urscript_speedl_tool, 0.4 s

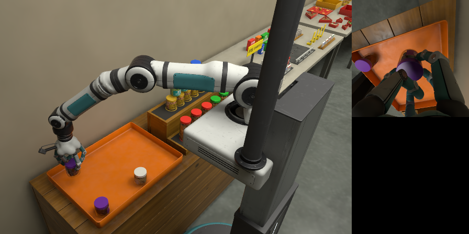R -420 977 922, 0 100 0, 39 0 92, 48, tips 0 28 100, 34 -12 148, 21 27 147, -21 27 148, -34 -13 148. Base. Camera 1141, 2 61 79, 100 -4 0

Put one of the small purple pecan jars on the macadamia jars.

speedl(in_tool([-0.049, 0.133, -0.134, 0.00, 0.00, -0.43]), a=5)
rq_move(201)
set_thumb([0.000, 0.000, 0.000])
set_index([0.000, 0.000, 0.000])
set_middle([0.000, 0.000, 0.000])
set_ring([0.000, 0.000, 0.000])
set_little([0.000, 0.000, 0.000])
set_base([0.000, 0.000, 0.000])
